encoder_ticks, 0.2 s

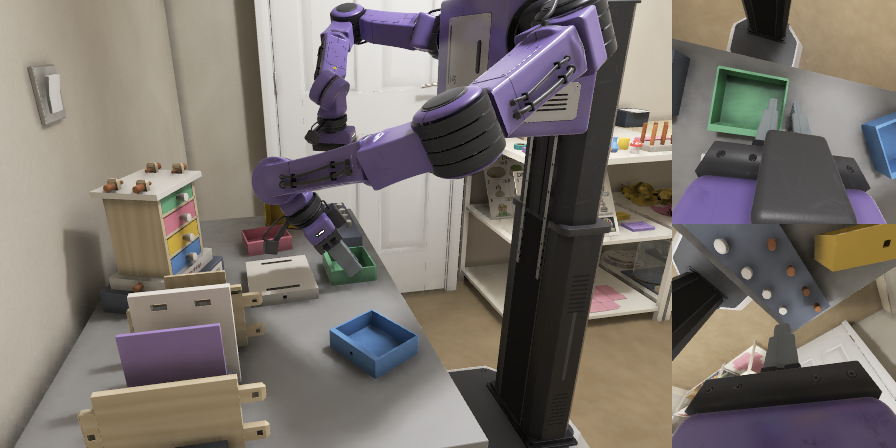R joints 105 45 55 125 62 88 -11, 365 -179 118, -8 -15 -98, 88 -48 0, 0. L joints 66 36 88 86 62 114 15, 392 153 40, -57 -3 -82, -6 100 0, 20. Torso joints 790. Base. Camera 520 936 428, -12 -92 -36, -99 14 -3
3248,2562,2679,3469,2759,3055,1925,0,2794,2462,3047,3025,2749,3348,2217,20,790,0,0,2048

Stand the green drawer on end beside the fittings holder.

3249,2562,2679,3470,2759,3055,1924,0,2768,2457,3058,3018,2733,3338,2219,20,790,0,0,2048
